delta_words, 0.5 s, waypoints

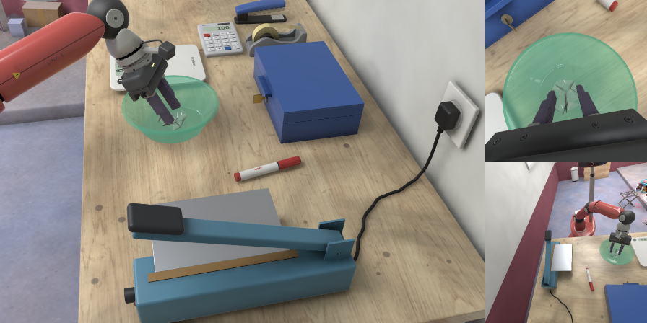R -137 626 808, 45 89 -8, -17 0 -99, 40. Camera 1443, 1 69 72, 100 -2 0

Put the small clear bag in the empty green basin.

R left 29 up 75 near 17 tipnear 1 tipright 4
